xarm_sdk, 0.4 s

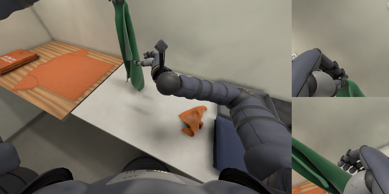R 544 21 325, 59 77 -24, 79 -61 0, 58, tips 15 10 124, 21 83 125, 4 83 125, -12 84 122, -27 85 110. L 667 99 507, 58 -19 -79, -81 -9 -58, 0, tips 14 -47 123, 22 -57 127, 5 -48 122, -12 -47 121, -28 -49 109. Base. Head 0 52. Camera 126 0 568, 62 0 -78, 0 -100 0
right.set_servo_cartesian([543.9, 21.0, 325.1, -178.9, -75.9, 51.3])
right.set_gripper_position(514)
right.move_thumb(14.7, 10.3, 124.4)
right.move_index(21.0, 83.3, 125.3)
right.move_middle(4.0, 83.4, 125.3)
right.move_ring(-12.4, 83.8, 121.6)
right.move_little(-27.3, 85.1, 109.6)
left.set_servo_cartesian([667.2, 98.7, 507.1, -143.9, -12.0, -92.4])
left.set_gripper_position(0)
left.move_thumb(14.5, -47.2, 123.0)
left.move_index(22.1, -56.5, 127.2)
left.move_middle(4.7, -47.7, 122.0)
left.move_ring(-12.4, -47.3, 121.3)
left.move_little(-27.6, -48.8, 109.4)
base.move(0.0, 0.0, 0.0)
head.move(0.0, 51.6)

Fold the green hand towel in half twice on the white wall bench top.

right.set_servo_cartesian([545.4, 66.2, 328.4, -179.1, -72.2, 46.3])
right.set_gripper_position(467)
right.move_thumb(14.9, 11.8, 124.4)
right.move_index(21.0, 82.6, 125.3)
right.move_middle(4.0, 81.3, 125.3)
right.move_ring(-12.4, 82.8, 121.6)
right.move_little(-27.3, 84.1, 109.6)
left.set_servo_cartesian([667.1, 98.7, 507.3, -143.9, -12.0, -92.4])
left.move_thumb(19.9, -78.2, 104.7)
left.move_index(19.1, -31.2, 115.6)
left.move_middle(4.9, -44.7, 120.7)
left.move_ring(-12.4, -48.0, 122.1)
left.move_little(-27.6, -49.2, 108.6)
